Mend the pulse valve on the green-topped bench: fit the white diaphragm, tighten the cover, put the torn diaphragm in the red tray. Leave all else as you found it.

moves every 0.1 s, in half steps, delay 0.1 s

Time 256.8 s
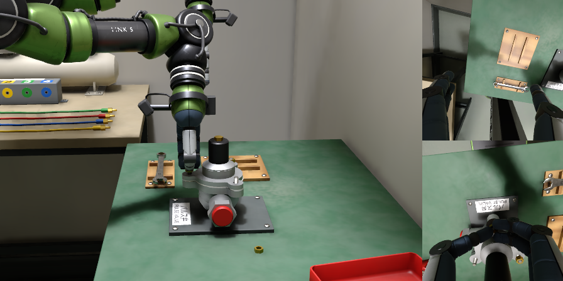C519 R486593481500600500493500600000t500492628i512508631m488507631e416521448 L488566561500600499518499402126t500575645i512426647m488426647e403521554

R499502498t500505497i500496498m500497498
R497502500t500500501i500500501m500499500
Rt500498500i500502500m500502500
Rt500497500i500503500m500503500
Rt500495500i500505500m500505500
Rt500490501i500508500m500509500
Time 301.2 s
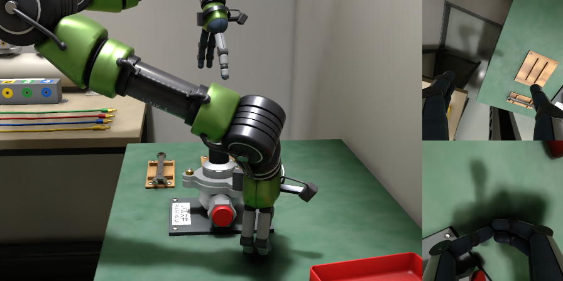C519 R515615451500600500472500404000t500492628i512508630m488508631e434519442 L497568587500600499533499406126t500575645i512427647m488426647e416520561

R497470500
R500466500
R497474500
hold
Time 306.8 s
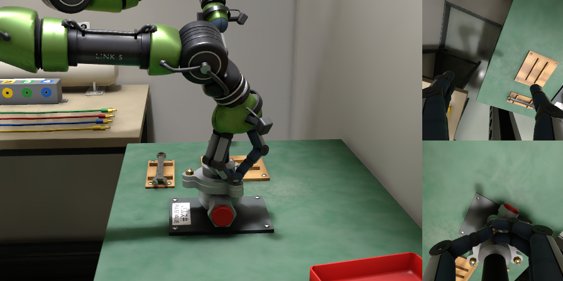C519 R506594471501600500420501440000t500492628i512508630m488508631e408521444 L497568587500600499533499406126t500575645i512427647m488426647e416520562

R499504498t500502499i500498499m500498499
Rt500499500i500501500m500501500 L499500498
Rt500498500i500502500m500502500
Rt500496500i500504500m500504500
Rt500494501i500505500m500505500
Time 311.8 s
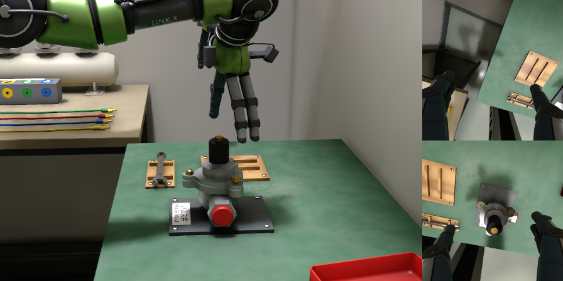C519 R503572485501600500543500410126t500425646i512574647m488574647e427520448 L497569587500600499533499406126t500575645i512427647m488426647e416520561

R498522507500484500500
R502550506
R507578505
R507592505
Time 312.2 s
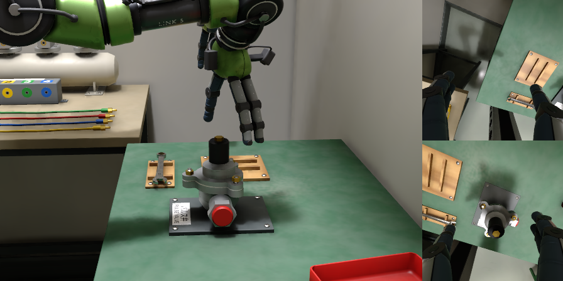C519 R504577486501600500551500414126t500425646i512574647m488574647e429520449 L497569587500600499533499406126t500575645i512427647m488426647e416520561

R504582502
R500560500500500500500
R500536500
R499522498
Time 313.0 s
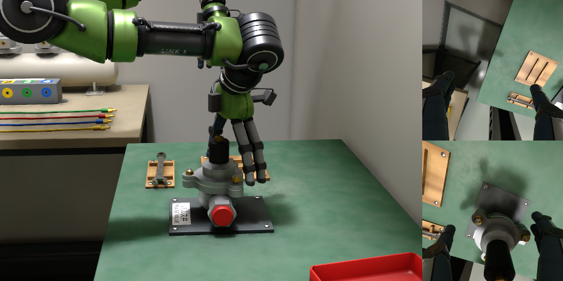C519 R505592487500600500551500414126t500425646i512574647m488574647e432519450 L497569587500600499533499406126t500575645i512427647m488426647e416520561

R491500511
R483502520
R476502515
R476500503
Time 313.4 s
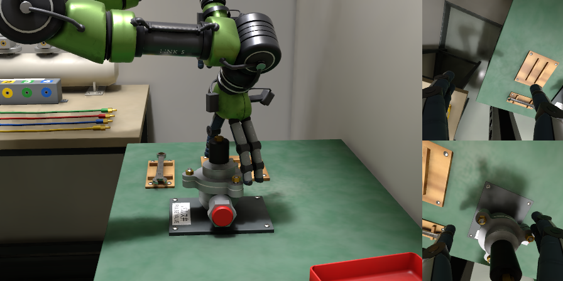C519 R503593489501600500551500414126t500425646i512574647m488575646e430519450 L497569587500600499533499406126t500575645i512427647m488426647e416520561

R475500493
R474502488m500497501
R473502487m500495502
R471502485m500492503
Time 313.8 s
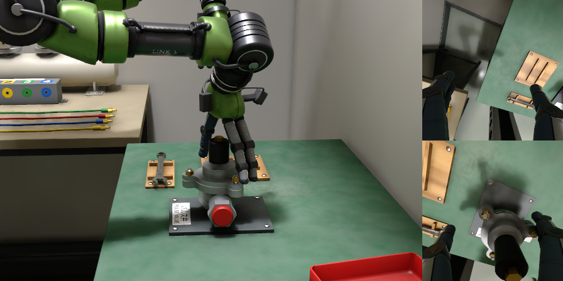C519 R500593488501600500552500415126t500425646i512574647m488582643e427520449 L497569587500600499533499406126t500575645i512427647m488426647e416520561

R470500487m500489505
R471502488m500486506
R475500490m500485506
R475502490m500486505
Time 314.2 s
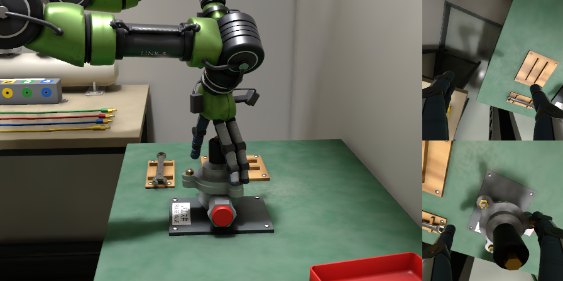C519 R497592486501600500552499415126t500425646i512576646m488576646e423521448 L497568587500600499533499406126t500575645i512427647m488426647e416520561

R473504487i500497501
R470504487m500490504
R468504485i500491504
R474500485i500487506m500502500
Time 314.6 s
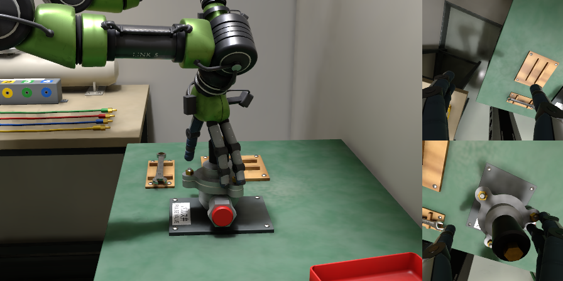C519 R493593484501600500552499414126t500425646i512583643m488566650e419521447 L497569587500600499533499405126t500575645i512427647m488426647e416520561

R491500481i500486506m500507498
R513500475i500487505m500508497
R535502488i500490504
R552500508
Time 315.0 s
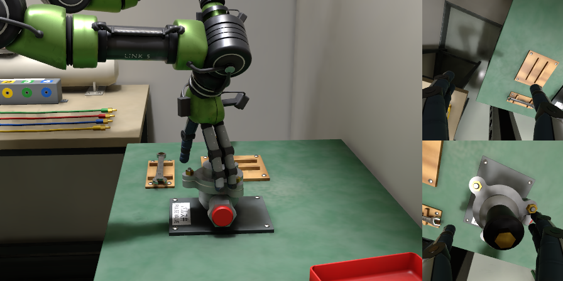C519 R493593481500600500551500414126t500425646i512571648m488573647e420521446 L496568587500600499533499406126t500575645i512427647m488426647e416520562

R562498531i500495502
R558498542
R535498544i500498500
R506498537i500505498
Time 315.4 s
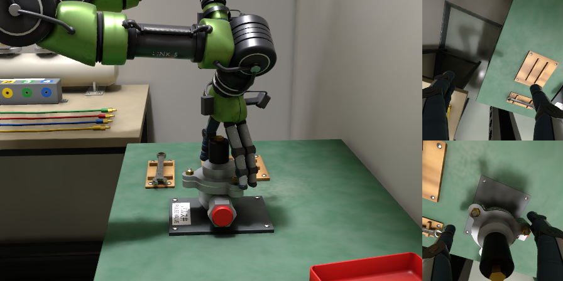C519 R503593487500600500551500414126t500425646i512567649m488574647e430519450 L497569587500600499533499406126t500575645i512427647m488426647e416520561

R486498520i500507497
R479498503i500506498
R477500491
R475502487m500495502
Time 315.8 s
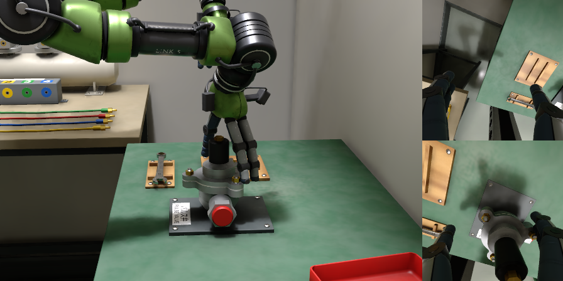C519 R502592489501600500552500414126t500425646i512574647m488578645e429520450 L497569587500600499533499406126t500575645i512427647m488426647e416520561

R473502487m500494503
R473502487m500491504
R471500488m500488505
R471500488m500485506
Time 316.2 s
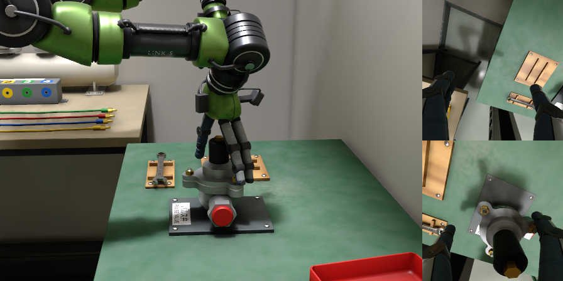C519 R498593487501600500552500415126t500425646i512574647m488582643e425520448 L497569587500600499533499405126t500575645i512427647m488426647e416520561

R474500488m500484506
R474502488m500485505
R474504485i500497501m500488504
R471504485i500494502
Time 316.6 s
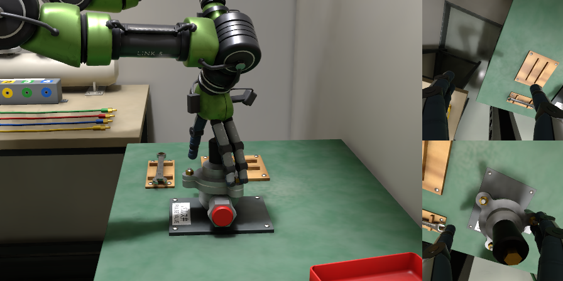C519 R495592485501600500552499415126t500425646i512582643m488569648e422521447 L497569587500600499533499406126t500575645i512427647m488426647e416520561

R470502487i500490504
R474502485i500487506m500505499
R491500481i500486506m500508498
R513500475i500487505m500508497
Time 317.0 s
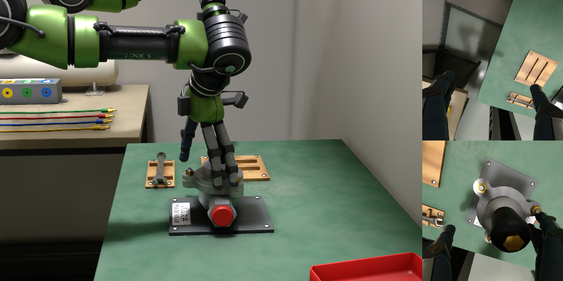C519 R492593482501600500551500414126t500425646i512576646m488569649e418521446 L496568587500600499533499405126t500575645i512427647m488426647e416520561

R535500488m500505498
R550500509
R562498531
R558500542i500496502
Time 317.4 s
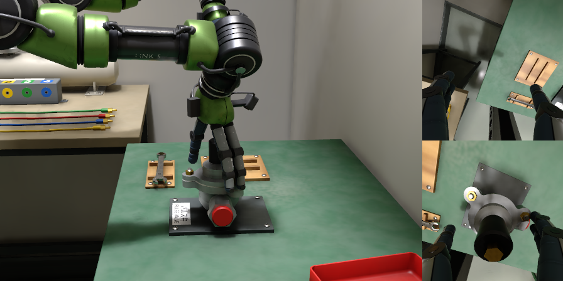C519 R499593483500600500551500414126t500425646i512570648m488573647e425520448 L497569587500600499533499406126t500575645i512427647m488426647e416520562

R534498542i500499501
R507498536i500505498
R486498520i500505498
R480498504i500505498
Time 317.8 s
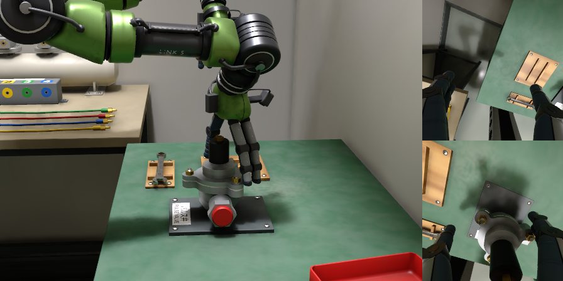C519 R503593489500600500551500414126t500425646i512571648m488577645e430519450 L497569587500600499533499406126t500575645i512427647m488426647e416520561

R475500493
R475500487m500495502
R474502485m500494503
R471502485m500492504
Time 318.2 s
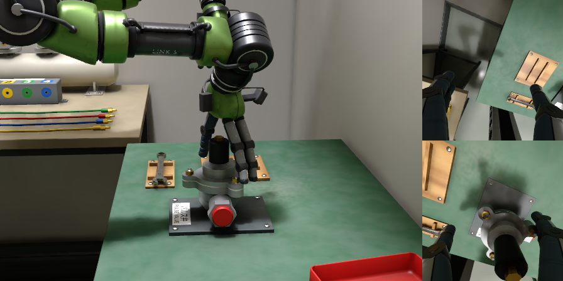C519 R500593488501600500552500415126t500425646i512574647m488581643e427520449 L497569587500600499533499406126t500575645i512427647m488426647e416520561

R470500487m500488505
R471500488m500486506
R474500488m500484506
R474504488m500486505
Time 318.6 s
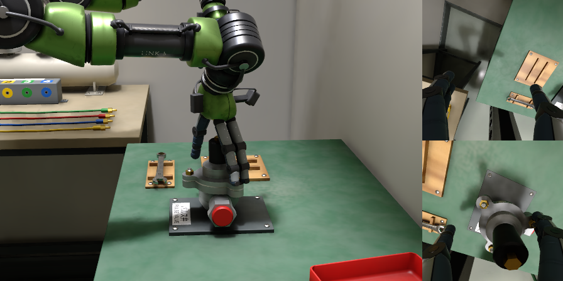C519 R496592486501600500552499415126t500425646i512577646m488576646e423521448 L497568587500600499533499406126t500575645i512427647m488426647e416520561

R473504487i500497501m500488504
R471504485i500494502
R471502485i500490504m500496501
R474500485i500487505m500505498
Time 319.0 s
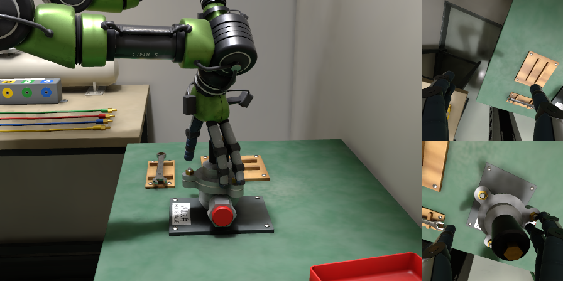C519 R493593484501600500552499414126t500425646i512582643m488565650e419521447 L497569587500600499533499405126t500575645i512427647m488426647e416520561

R491500481i500486506m500508497
R509500474i500488505m500508498
R514502477i500491504
Ri500494502m500502499
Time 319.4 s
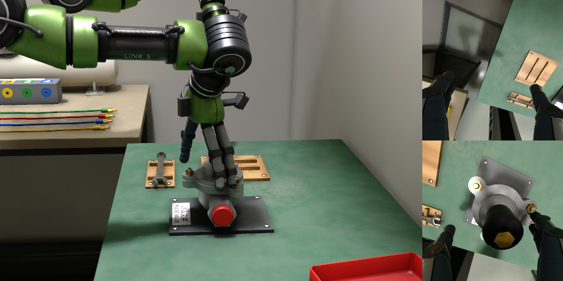C519 R493593480500600500551500414126t500425646i512570648m488574647e419521446 L497569587500600499533499406126t500575645i512427647m488426647e416520562

Ri500497501
Ri500499500
Ri500502500
Ri500503499
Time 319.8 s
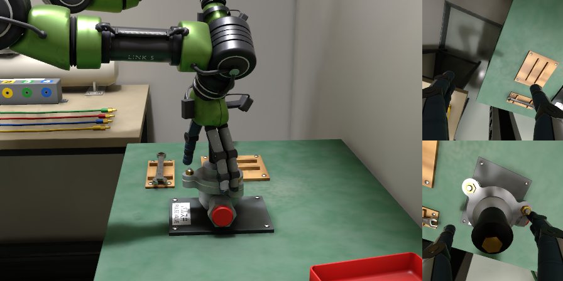C519 R494593480500600500551500414126t500425646i512568649m488574646e419521446 L497569587500600499533499405126t500575645i512427647m488426647e416520561

R511498506i500504499
R530498516i500504498
R549498529i500504498
R558500537i500502499
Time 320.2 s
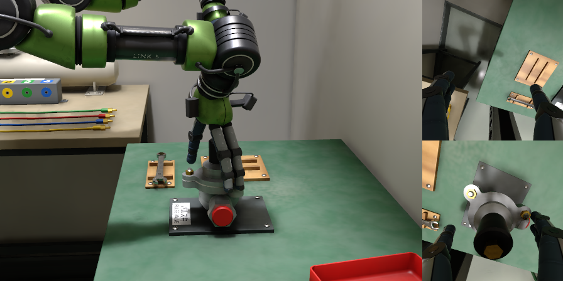C519 R498593482500600500551500414126t500425646i512573647m488574646e424520447 L497568587500600499533499406126t500575645i512427647m488426647e416520562

R547498542
R521498540
R494498529
R481498511
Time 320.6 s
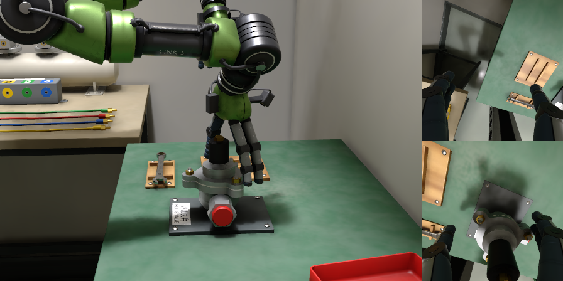C519 R503593489500600500551500414126t500425646i512574646m488575646e431519450 L497569587500600499533499405126t500575645i512427647m488426647e416520561

R476498497m500499501
R475500490m500497502
R475502487m500495502
R471504485m500493503
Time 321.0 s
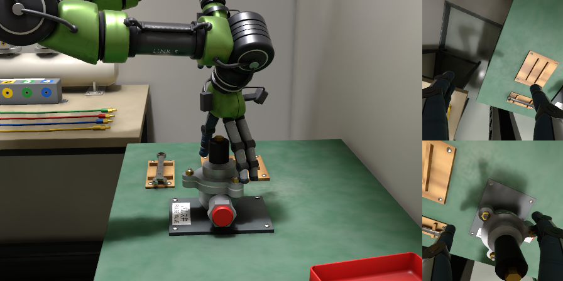C519 R500592488501600500552500415126t500425646i512574646m488581644e427520449 L497569587500600499533499406126t500575645i512427647m488426647e416520561

R473502487m500490504
R471502488m500487506
R474500488m500485506
R474500488m500485506
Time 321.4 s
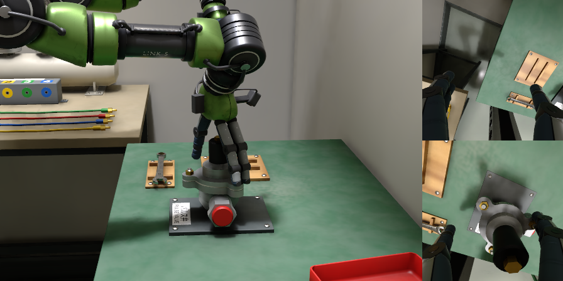C519 R497592486501600500552499415126t500425646i512576646m488578645e424520448 L497568587500600499533499405126t500575645i512427647m488426647e416520561

R475504487i500498501m500486505
R473504487i500496502
R471504485i500492503
R470502487i500488505m500501500
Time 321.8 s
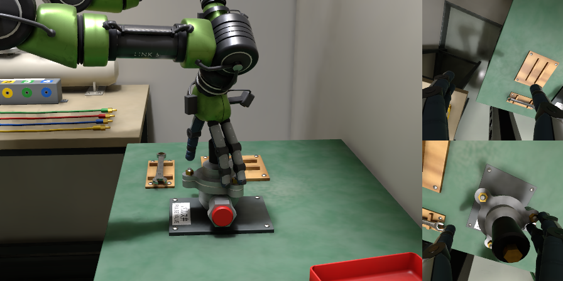C519 R494593484501600500552499415126t500425646i512582643m488566649e420521447 L497569587500600499533499405126t500575645i512427647m488426647e416520561

R480500483i500486506m500507498
R500500476i500486505m500508497
R524500482i500489504
R544500499i500492503
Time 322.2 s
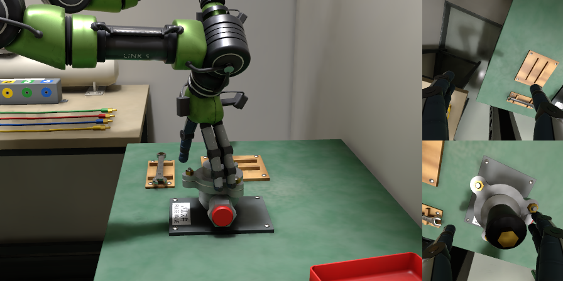C519 R493593481500600500551500414126t500425646i512571647m488572647e419521446 L496568587500600499533499406126t500575645i512427647m488426647e416520562

R558500521
R566498536i500495502
R548498543
R520498541i500502499
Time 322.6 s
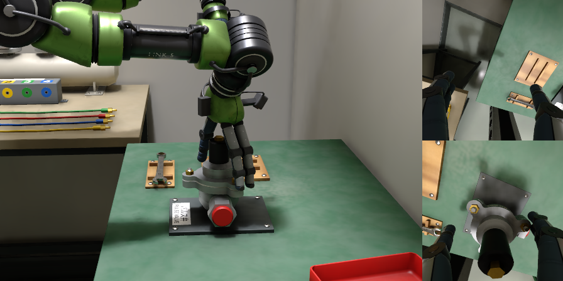C519 R503593486500600500551500414126t500425646i512568649m488574646e429519449 L497569587500600499533500406126t500575645i512427647m488426647e416520562

R494498529i500506498
R481498511
R476498497
R475500490i500502499m500496502
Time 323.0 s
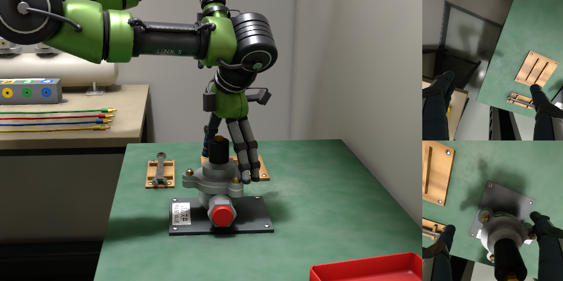C519 R502592489501600500551500414126t500425646i512573647m488578645e429520450 L497569587500600499533499406126t500575645i512427647m488426647e416520561

R475502487m500495503
R471502485m500493503
R471502485m500490505
R473500487m500487505
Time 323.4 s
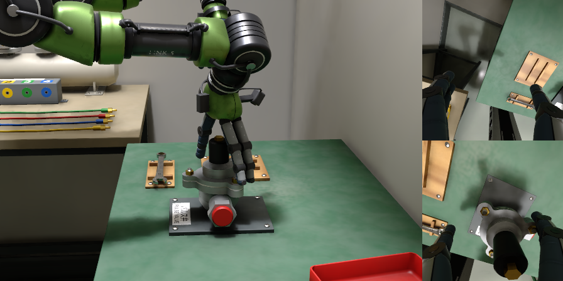C519 R499593487501600500552500415126t500425646i512574647m488582643e425520449 L497569587500600499533499405126t500575645i512427647m488426647e416520561

R474502488m500485506
R474502488m500485505
R474504488m500487505
R473504487i500496502m500489504
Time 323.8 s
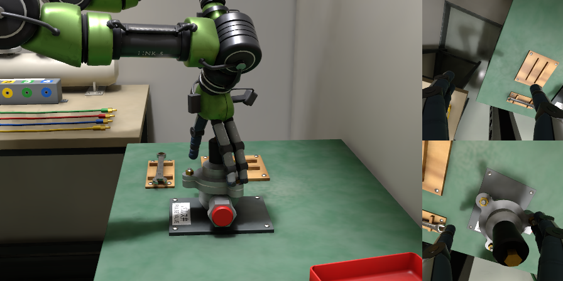C519 R496592485501600500552499415126t500425646i512580644m488573647e422521447 L497569587500600499533499406126t500575645i512427647m488426647e416520561

R470502487i500492503
R471500485i500489505m500501500
R481500482i500487506m500507498
R500500476i500487506m500508497
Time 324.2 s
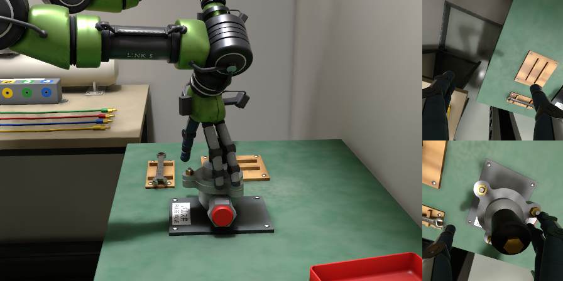C519 R492593483501600500551500414126t500425646i512578645m488568649e418521446 L497568587500600499533499405126t500575645i512427647m488426647e416520561

R524502482i500489504
R544502499
R557500520
R565496539
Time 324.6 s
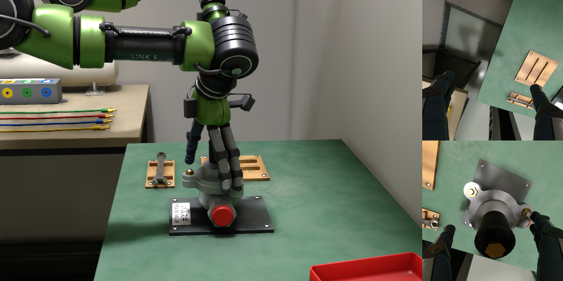C519 R497593482500600500551500414126t500425646i512572648m488573647e424520447 L497568587500600499533499405126t500575645i512427647m488426647e416520562

R548496543i500496501m500501500
R520496541i500503499
R494498529i500506498
R481498511
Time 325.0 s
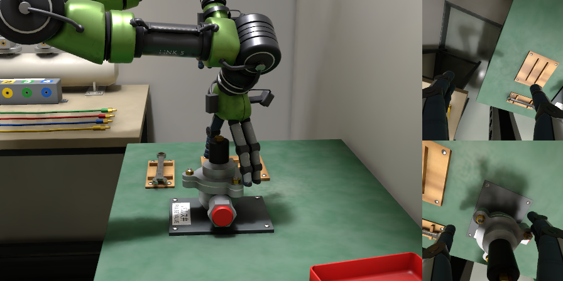C519 R503593489500600500551500414126t500425646i512570648m488576646e430519450 L497569587500600499533499406126t500575645i512427647m488426647e416520561

R477500498
R477500488m500495501
R475502487m500494502
R473502484m500492503
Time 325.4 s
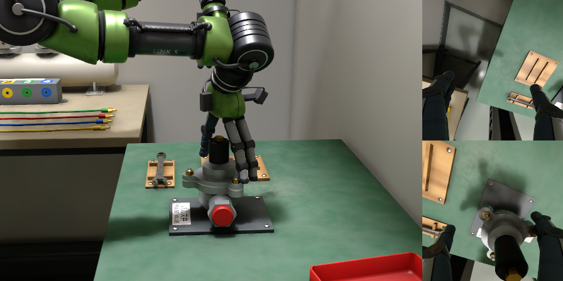C519 R500593488501600500552500415126t500425646i512573647m488581643e427520449 L497569587500600499533499406126t500575645i512427647m488426647e416520561

R473500487m500489505
R471500488m500487505
R472502490m500486506
R474502488m500485505
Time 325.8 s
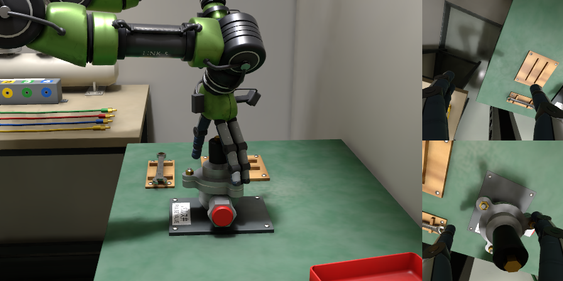C519 R497592486501600500552499415126t500425646i512575646m488577645e423520448 L497568587500600499533499405126t500575645i512427647m488426647e416520561

R475504487m500487505
R473504487
R471504485i500493503
R470502487i500489505m500502500
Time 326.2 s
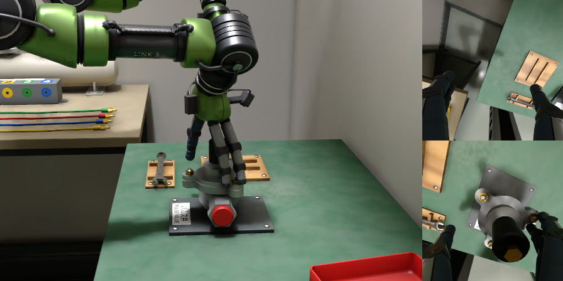C519 R494593484501600500552499415126t500425646i512582643m488566650e420521447 L497569587500600499533499406126t500575645i512427647m488426647e416520561

R481500482i500487506m500507498
R503500476i500487505m500508497
R513502475i500489504
R514502483
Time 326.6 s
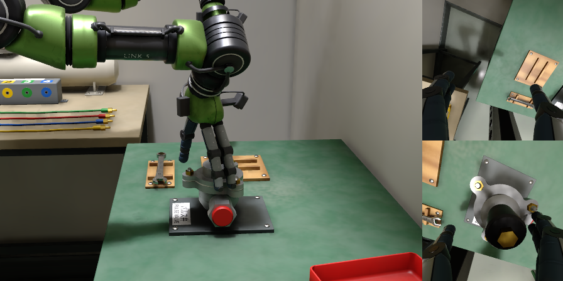C519 R492593481501600500551500414126t500425646i512571648m488572647e419521446 L496568587500600499533499406126t500575645i512427647m488426647e416520562

hold
Ri500498501
Ri500500499
Ri500502499
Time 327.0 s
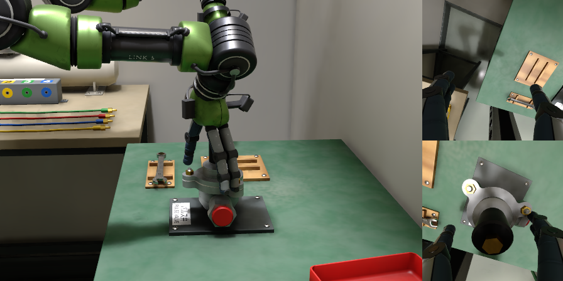C519 R494593480500600500551500414126t500425646i512568649m488574647e419521446 L497569587500600499533499405126t500575645i512427647m488426647e416520561

R501498502i500503499
R519498510i500504499
R540498521i500504499
R556498534
